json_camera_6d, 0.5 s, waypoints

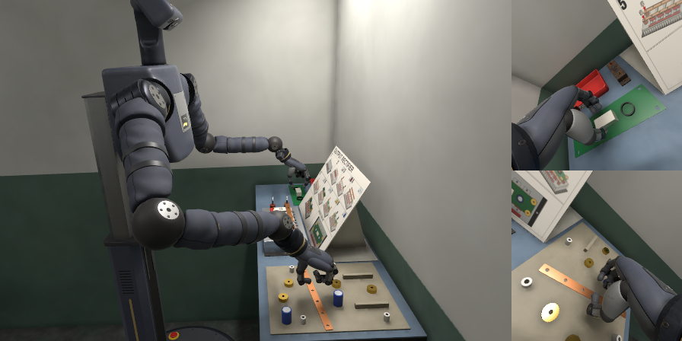R 162 306 911, 4 95 32, 99 -6 8, 15, tips 17 26 106, 17 68 107, 6 43 74, -10 40 66, -21 39 60. L 197 68 1574, 4 95 32, -100 4 1, 36, tips 15 -21 125, 24 -73 125, 6 -73 125, -10 -40 66, -22 -39 60. Base. Camera 1475, -4 -95 -32
{"right": {"position": [0.162, 0.306, 0.911], "rotation": [-0.094, -0.316, 0.944, 0.995, -0.065, 0.077], "gripper": 0.015, "thumb": [0.017, 0.026, 0.106], "index": [0.017, 0.068, 0.107], "middle": [0.006, 0.043, 0.074], "ring": [-0.010, 0.040, 0.066], "little": [-0.021, 0.039, 0.060]}, "left": {"position": [0.197, 0.068, 1.574], "rotation": [0.008, 0.320, -0.947, -0.999, 0.042, 0.006], "gripper": 0.036, "thumb": [0.015, -0.021, 0.125], "index": [0.024, -0.073, 0.125], "middle": [0.006, -0.073, 0.125], "ring": [-0.010, -0.040, 0.066], "little": [-0.022, -0.039, 0.060]}, "base": [0.000, 0.000, 0.000]}

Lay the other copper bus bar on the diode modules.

{"right": {"position": [0.159, 0.311, 0.910], "rotation": [-0.123, -0.314, 0.941, 0.992, -0.073, 0.105], "gripper": 0.014, "thumb": [0.017, 0.026, 0.106], "index": [0.017, 0.068, 0.107], "middle": [0.007, 0.043, 0.074], "ring": [-0.010, 0.040, 0.066], "little": [-0.021, 0.039, 0.060]}, "left": {"position": [0.197, 0.068, 1.574], "rotation": [0.008, 0.320, -0.947, -0.999, 0.042, 0.006], "gripper": 0.036, "thumb": [0.015, -0.021, 0.125], "index": [0.024, -0.072, 0.126], "middle": [0.006, -0.072, 0.125], "ring": [-0.010, -0.041, 0.065], "little": [-0.021, -0.039, 0.059]}, "base": [0.000, 0.000, -0.001]}
